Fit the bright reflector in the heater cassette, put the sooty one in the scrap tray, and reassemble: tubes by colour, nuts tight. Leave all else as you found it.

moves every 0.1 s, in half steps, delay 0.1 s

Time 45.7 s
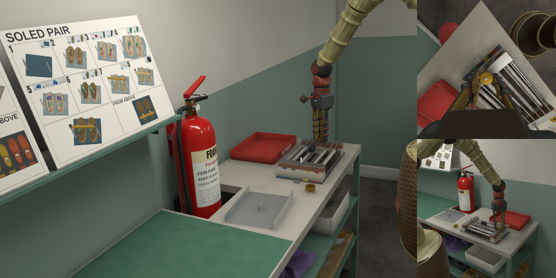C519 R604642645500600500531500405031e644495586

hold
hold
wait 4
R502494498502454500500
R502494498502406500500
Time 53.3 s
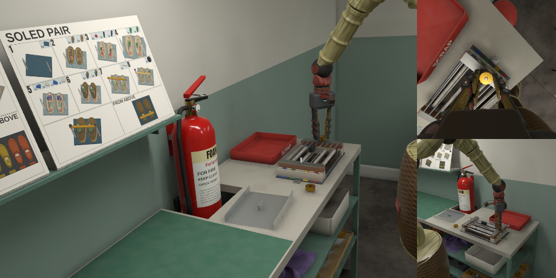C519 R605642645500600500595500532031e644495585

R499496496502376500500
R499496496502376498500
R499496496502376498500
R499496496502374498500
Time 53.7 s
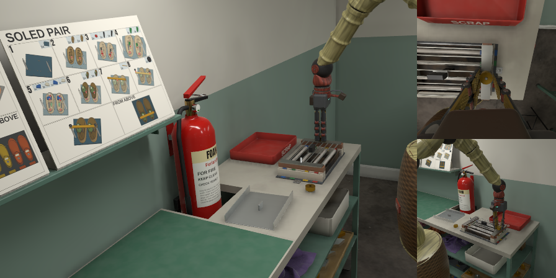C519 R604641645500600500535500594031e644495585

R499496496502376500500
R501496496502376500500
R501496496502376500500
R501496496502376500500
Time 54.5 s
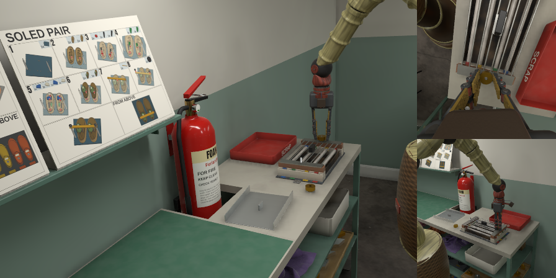C519 R604641645500600500401500515031e644495585

R503488495502426500500
R503488495500470500500
hold
hold
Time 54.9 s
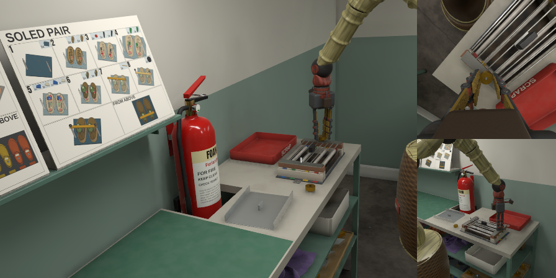C519 R604641645500600500404500471031e644495585

R502492498500496500513
R502494498500494500500
R502496498500494500500
R502496498500504500500
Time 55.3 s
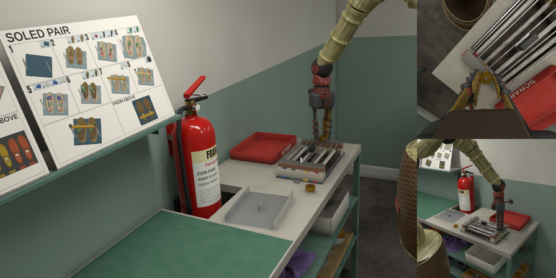C519 R604641645500600500405500468033e644495585

R502498498500546500500
R502498498498594500500
R502498498498620500500
R502498498500626500500
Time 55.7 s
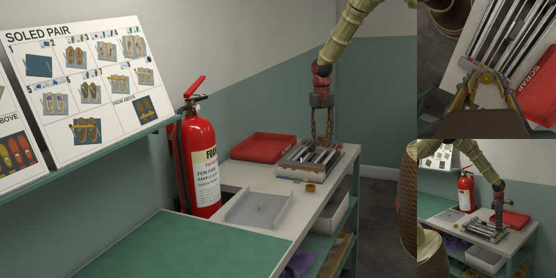C519 R604641645500600500401500510044e644495585

R502496498500626500500
R502496498500624502500
R502496498500624502500
R502498498500626500500
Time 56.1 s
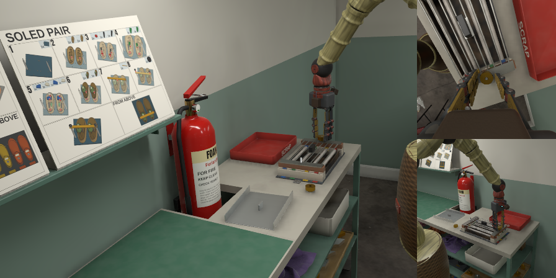C519 R604641645500600500445500584044e644495585

R500496498500626500500
R500496498500626500500
R502496498498626502500
R504496497498626502500
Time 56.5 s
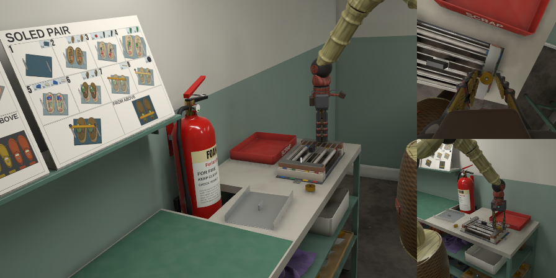C519 R604641645500600500531500595044e644495585

R504496497500624502500
R502496498500624500500
R500496498500626500500
R500496498500626500500
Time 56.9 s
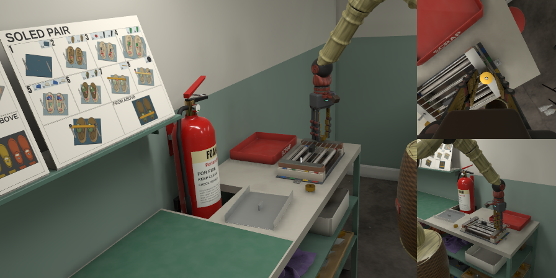C519 R604641645500600500594500535044e644495585

R502498498500626502500
R504498497500624502500
R504496497500624502500
R502496498498626502500
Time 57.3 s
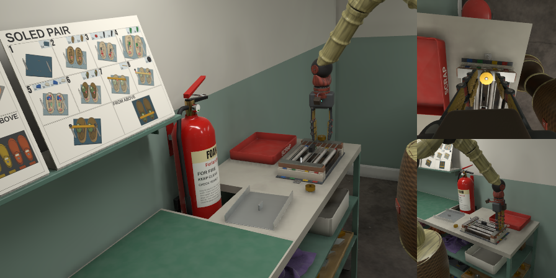C519 R604641645500600500586500450044e644495585

R500496498498626502500
R500496498500626500479
R502496498500624500500
R501496496500624502500
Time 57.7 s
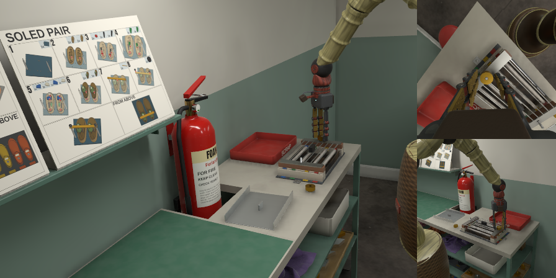C519 R604641645500600500514500401044e644495585

R501496496500626502500
R502496498500610500500
R502498498500526500500
R502498498500436500500
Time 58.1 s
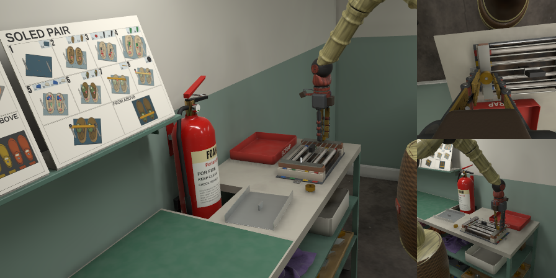C519 R604641645500600500440500420032e644495585

R502496498500386500500
R502496498502376500500
R502496498502376500500
R502496498502376500500
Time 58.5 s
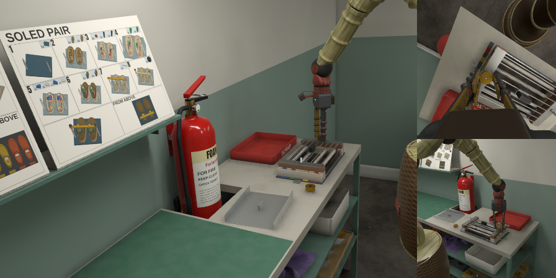C519 R604641645500600500513500401031e644495585

R502496498502374500500
R502496498502374500500
R500496498502376500500
R500498498502376500500
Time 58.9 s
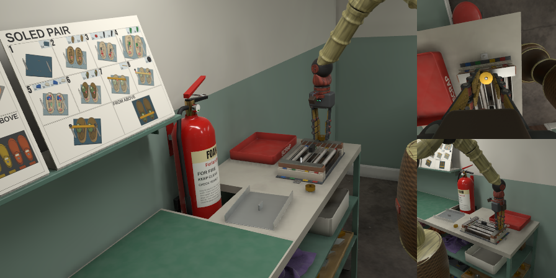C519 R604641645500600500585500447031e644495585

R500498498502376500500
R500496498502376500500
R500496498500376500500
R500496498500376498500
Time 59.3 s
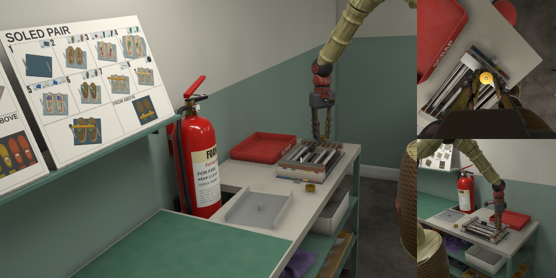C519 R605641645500600500595500532031e644495585

R499496496502376500500
R499496496502374500500
R499496496502374500500
R499496496502376498500
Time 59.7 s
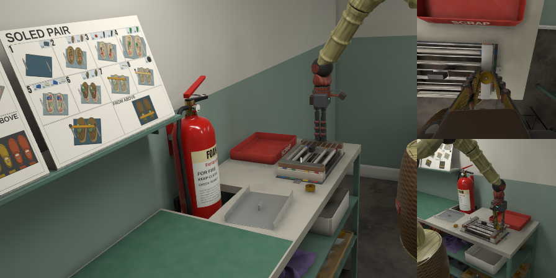C519 R604641645500600500535500594031e644495585

R499496496502376498500
R499496496502376500500
R501496496500376500500
R501496496500376500500
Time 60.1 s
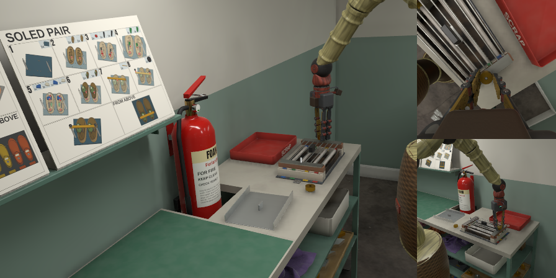C519 R604641645500600500450500586031e644495585

R501494496500376500500
R501494496502376500500
R501492496502376500500
R501490496500382500500
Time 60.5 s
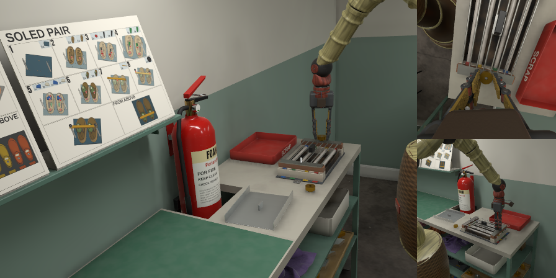C519 R604641645500600500401500516031e644495585

R501490496500424500500
R503490495500470500500
hold
hold
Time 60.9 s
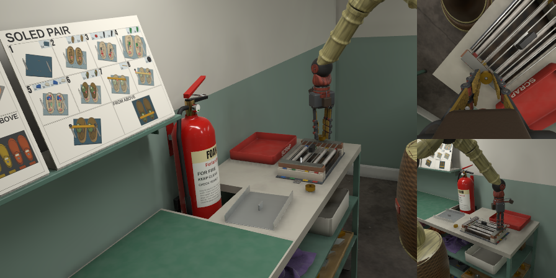C519 R604641645500600500404500471031e644495585

R503494495500496500513
R503496495500494500500
R503496495500494500500
R501496496500504500500
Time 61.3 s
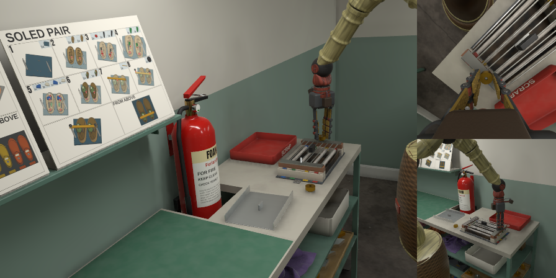C519 R604641645500600500405500468035e645495584

R500498500500546500500
R500498500500594500500
R502498500498620500500
R502496498500626502500
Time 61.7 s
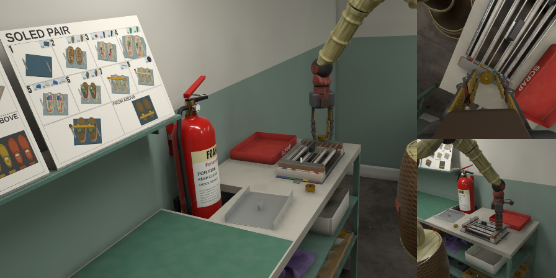C519 R604641645500600500401500510044e644495585

R502496498500626500500
R501496496500626500500
R500496498500624502500
R502498498500624502500
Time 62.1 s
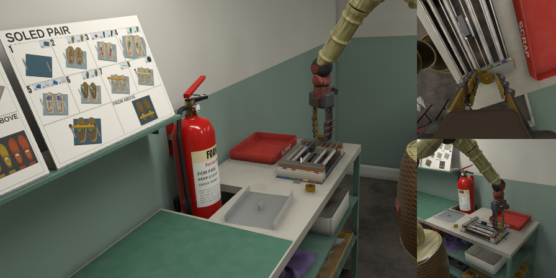C519 R604641645500600500446500584044e644495585

R502496498498626502500
R502496498498626500500
R502496500500626500500
R502498498500624500500
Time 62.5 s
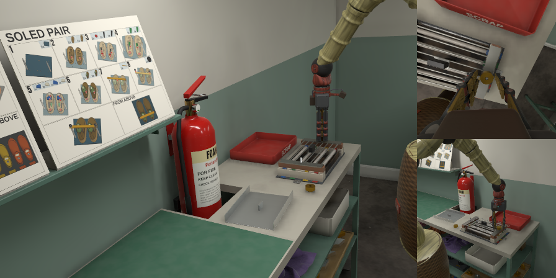C519 R604641645500600500531500595044e644495585

R502496498500626502500
R502496498500626502500
R502496498500626502500
R502496498498624500500
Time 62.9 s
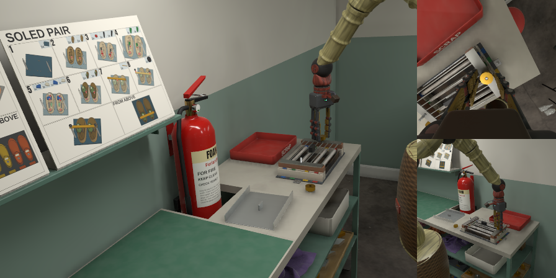C519 R604641645500600500594500535044e644495585

R502496498498624500500
R502496498500626502500
R501498496500626502500
R501496496500626502500
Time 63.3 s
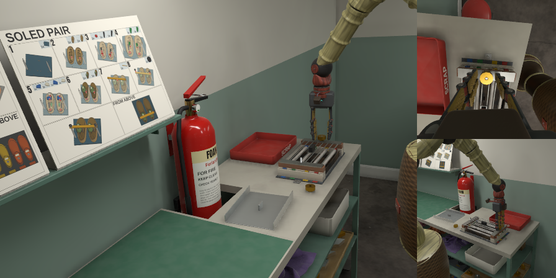C519 R604641645500600500586500449044e644495585

R502496498500624500500
R500496500500624500479
R500496498500626502500
R502496498500626502500
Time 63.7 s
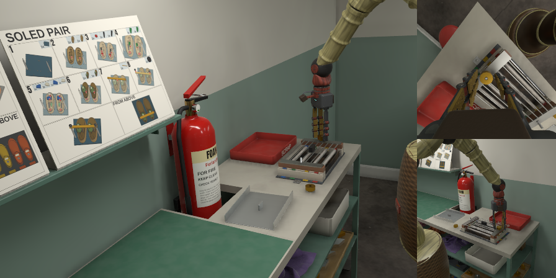C519 R604641645500600500515500401044e644495585

R504496497500626502500
R502496498500608500500
R500496498500526500500
R500496498500436500500
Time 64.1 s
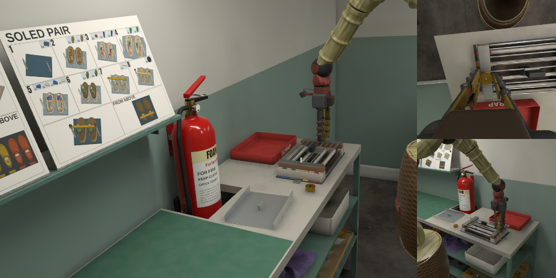C519 R604641645500600500440500420032e644495585

R502496498500386500500
R502496498500376500500
R502496498500376500500
R502496498502376500500
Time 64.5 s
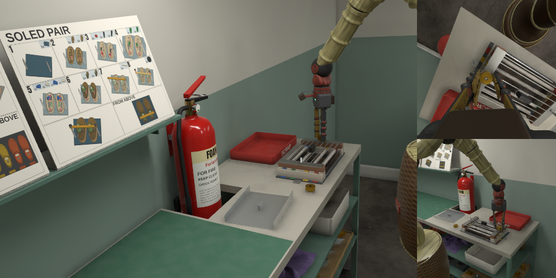C519 R604641645500600500513500401031e644495585

R502496498502376500500
R500496498502376500500
R500496498502376500500
R500496498502374500500
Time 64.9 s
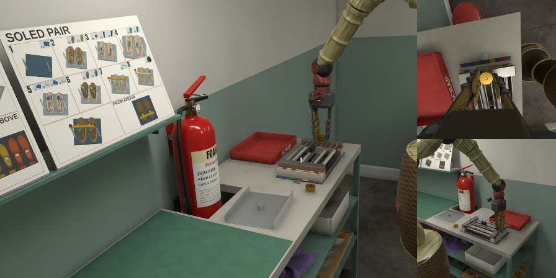C519 R604641645500600500585500447031e644495585

R500496498502374500500
R500496498500376498500
R499496496500376498500
R499496496502376500500
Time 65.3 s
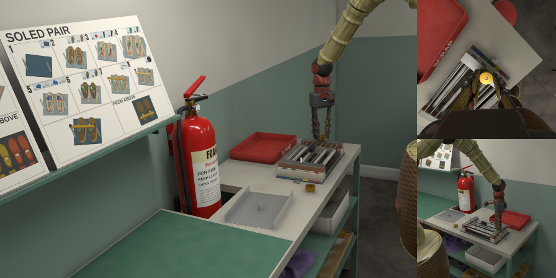C519 R604641645500600500595500532031e644495585

R499496496502376500500
R499496496502376498500
R499496496502374498500
R499496496502374498500
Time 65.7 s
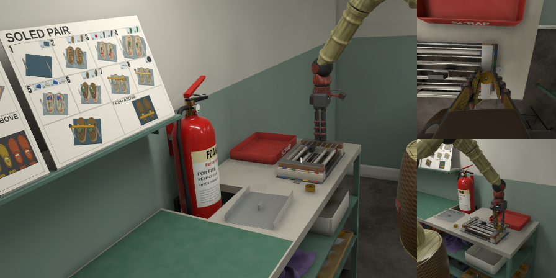C519 R604641645500600500535500594031e644495585

R501496496500376500500
R501496496502376500500
R501496496502376500500
R501496496502376500500
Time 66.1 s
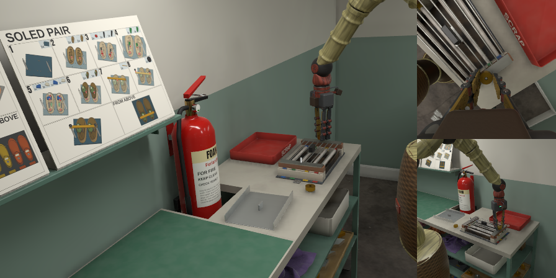C519 R604641645500600500450500586031e644495585

R501494496500376500500
R501492496500374500500
R501492496502374500500
R501490496502384500500
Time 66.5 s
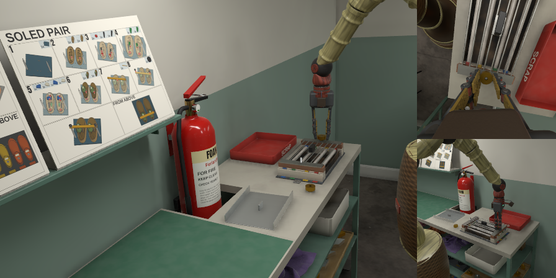C519 R604641645500600500401500516031e644495585

R501490496502426500500
R502490498500470500500
hold
hold
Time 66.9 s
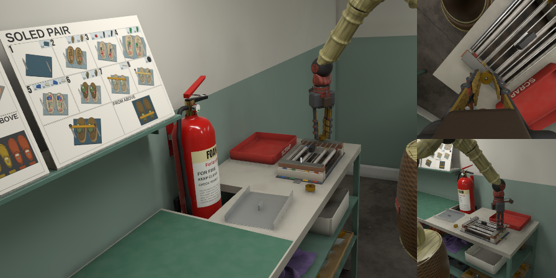C519 R604641645500600500404500471031e645495584

R502494498500496500512
R502496498500492500500
hold
R502496498500504500500
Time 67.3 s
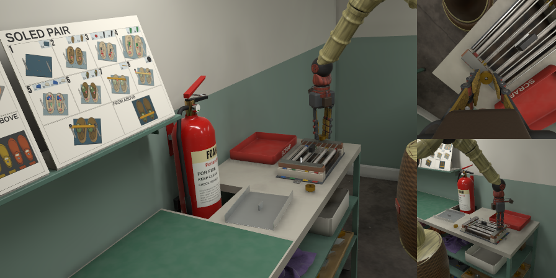C519 R604641645500600500405500468031e645495585

R502496498500546500500
R502498498500592500500
R502498498500620500500
R502498498500626500500
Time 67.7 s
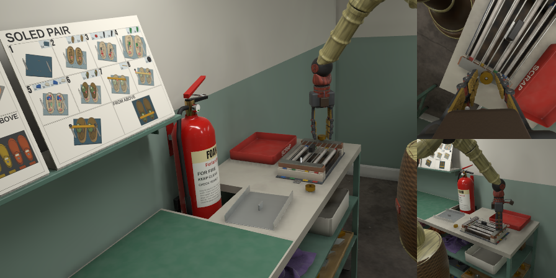C519 R604641645500600500402500521043e644495585

R502498498500626500500
R502498498500624502500
R502496498500624502500
R502496498498626502500
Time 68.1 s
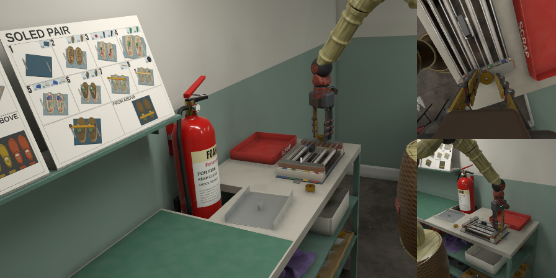C519 R604641645500600500445500584043e644495585

R502496498498626502500
R502496498500626500500
R502496498500626500500
R502496498500626500500
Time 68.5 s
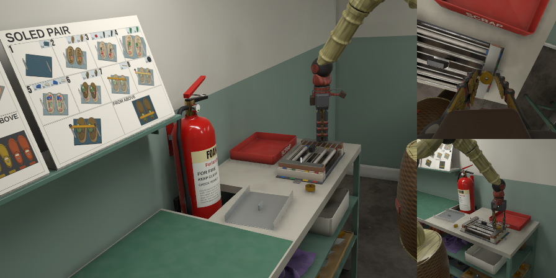C519 R604641645500600500531500595043e644495585

R502496498500624502500
R502496498500624502500
R502496498498626502500
R502496498498626502500
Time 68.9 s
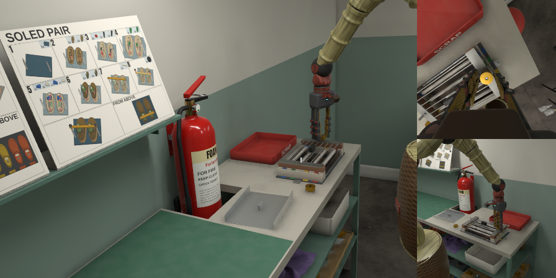C519 R604641645500600500593500536043e644495584

R502496498500626500500
R501496496500624500500
R499496496500624502500
R502496498500626502500
